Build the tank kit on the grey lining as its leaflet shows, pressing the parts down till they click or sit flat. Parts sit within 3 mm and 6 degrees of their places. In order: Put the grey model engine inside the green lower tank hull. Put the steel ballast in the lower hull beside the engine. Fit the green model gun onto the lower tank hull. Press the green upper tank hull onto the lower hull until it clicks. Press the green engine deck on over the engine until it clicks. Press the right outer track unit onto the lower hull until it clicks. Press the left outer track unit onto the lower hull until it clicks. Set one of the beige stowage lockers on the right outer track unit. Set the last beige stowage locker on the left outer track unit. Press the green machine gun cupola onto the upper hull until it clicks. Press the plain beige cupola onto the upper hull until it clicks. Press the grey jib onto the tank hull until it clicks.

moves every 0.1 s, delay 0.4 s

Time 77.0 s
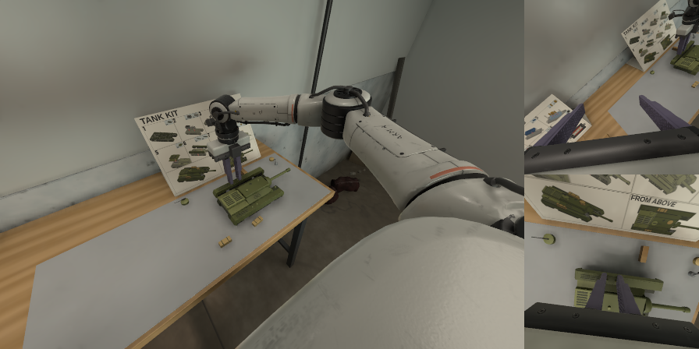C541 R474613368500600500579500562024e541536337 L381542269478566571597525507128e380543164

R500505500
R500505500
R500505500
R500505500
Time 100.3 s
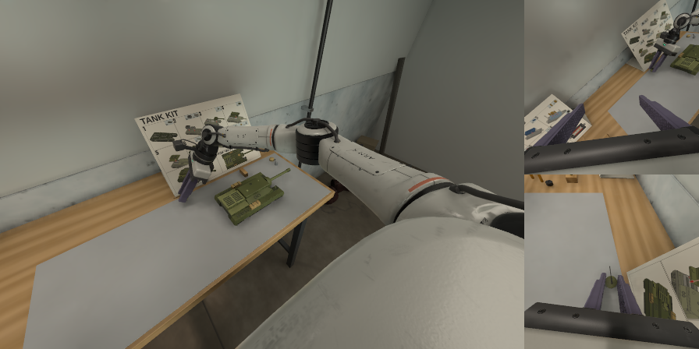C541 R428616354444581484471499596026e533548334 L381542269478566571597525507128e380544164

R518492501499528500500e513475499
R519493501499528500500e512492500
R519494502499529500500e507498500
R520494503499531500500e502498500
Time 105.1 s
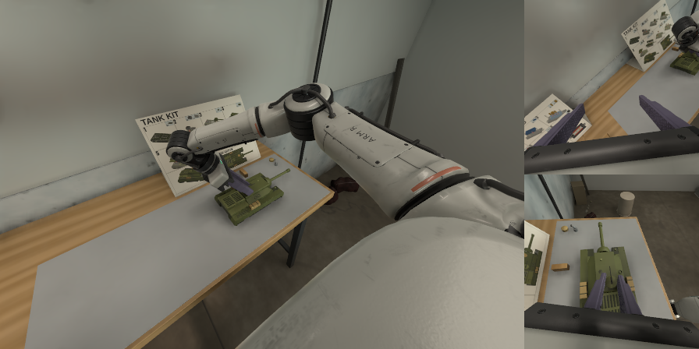C541 R488611356554581524539501408026e522533332 L381542269478566572597525507128e380543164

hold
R501509500499500501500
R500502500500500500510
R500500500500500500507
hold
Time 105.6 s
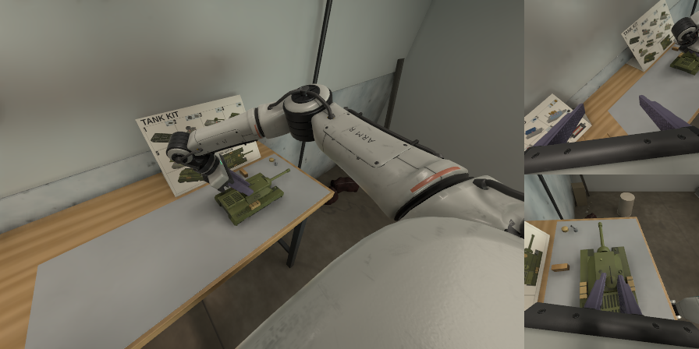C541 R488612356555580524539501408026e522534332 L381542269478566572597525507128e380543164

hold
hold
hold
hold
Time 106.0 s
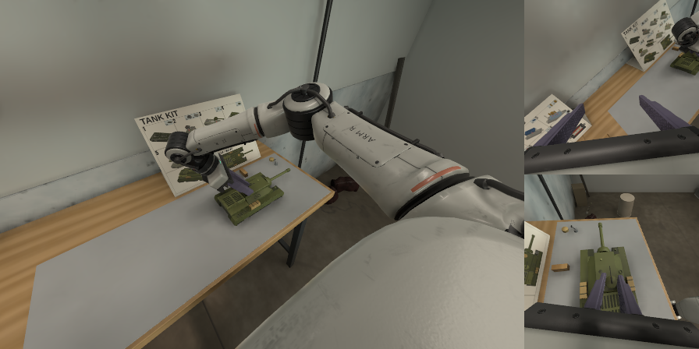C541 R488611355555580524539502408032e522533331 L381542269478567571597525507128e380543163

hold
R498495499
R497489500500499500500
R498480507500495500500
R502474515500490500500
R507477526500484500500
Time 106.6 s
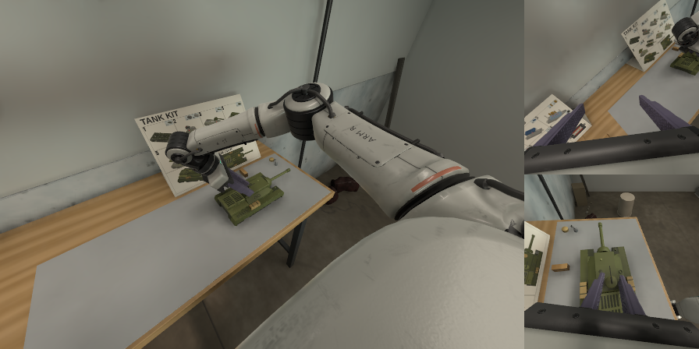C541 R488611355555580524539502408033e522533331 L381542269478566571597525507128e380543163

R512485534499479500503
R515492538499478500500
R516495539499478500500
R516498539500478500500e535491504
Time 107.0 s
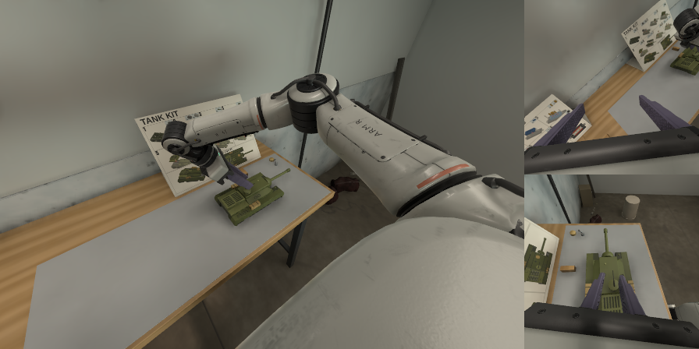C541 R488602360551580530549502413033e527526332 L381542269478566571597525507128e380543163

R516501539500478500500
R516503539499478500500
R517504540499479500500
R517507539500479500500
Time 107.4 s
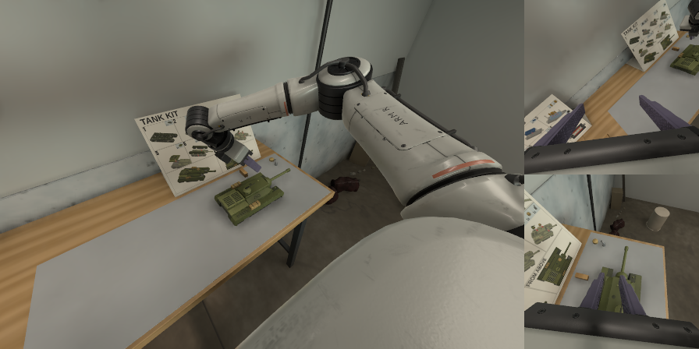C541 R495599376539581544575501434036e541522335 L381542269478566571597525507128e380543163

R517509539500479500500
R517513539499479500500
R516517538499481500500
R513520534500484500500
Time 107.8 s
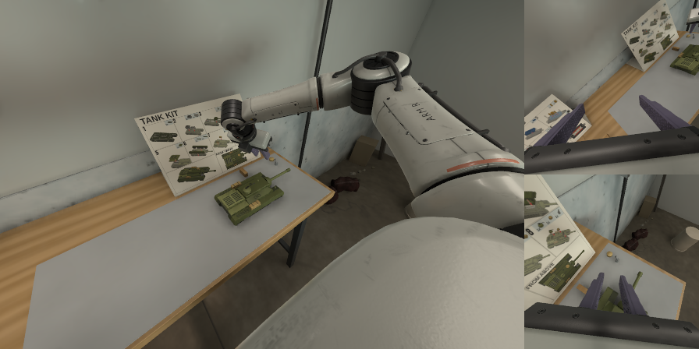C541 R502600394522581554592500461036e557523336 L381542269478566571597525507128e380543163

R510523529501487500500
R506519519501492500500
R502513509
R499506502
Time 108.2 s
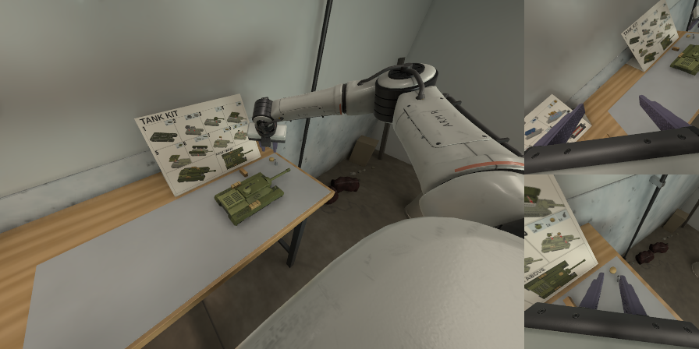C541 R509606410506582557599500490036e567528335 L381542269478566571597525507128e380543163

hold
hold
hold
hold
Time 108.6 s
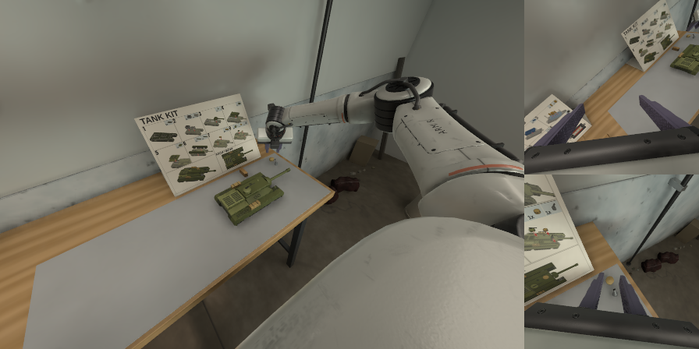C542 R511613417500582558600500500036e567532335 L381542269478566571597525507128e380543163

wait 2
R500503501
R500507502e497500500
R500513504e494503501
R499517506499500501500e492508502
R500521506e491510502
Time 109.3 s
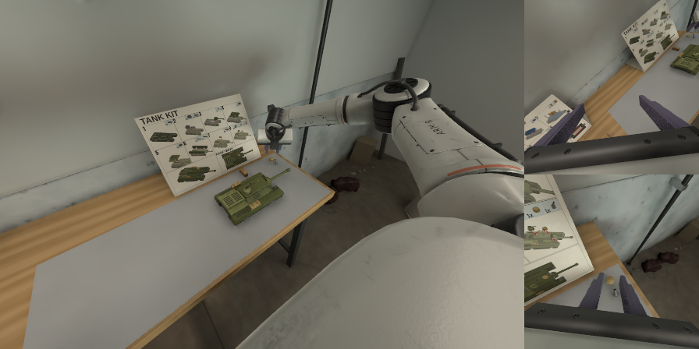C541 R511614418500582558600500500036e566532335 L381542269478566571597525507128e380543163

R500520505
R500514504
R499508503
R500504501
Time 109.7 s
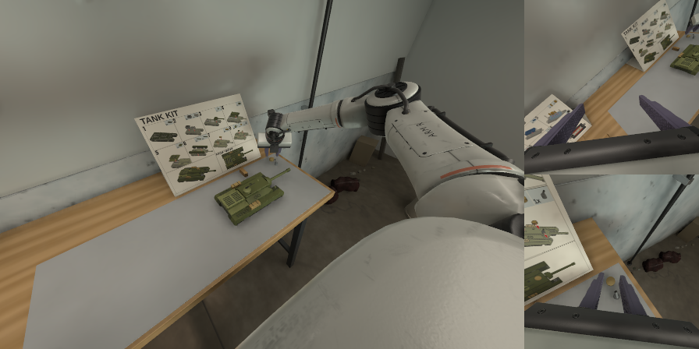C541 R511621420500582557600501500036e563535336 L381542269478566571597525507128e380543164

hold
hold
R500500501500500500478
hold
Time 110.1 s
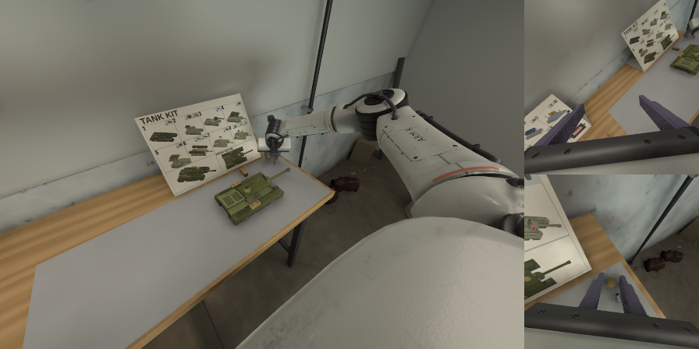C541 R511625421500582557600501500036e561537337 L381542269478566571597525507128e380543164

hold
hold
hold
hold
hold
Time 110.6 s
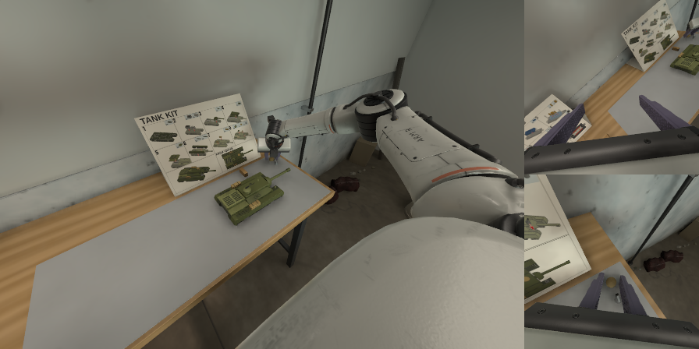C541 R511625421500582557600501500036e561537337 L381542269478566571597525507128e380543164

hold
R500495500
R500488499
R498477494500499500500
R496469487500497500500
R493466476500495500500
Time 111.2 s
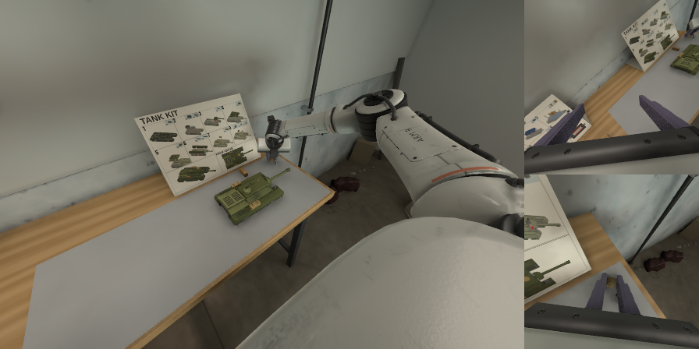C541 R511625421500582557600500500023e561537337 L381542269478566571597525507128e380543164

R489470466499493500500
R487477460499491500500
R486485456500490500500e519489493
R486492454500490500500
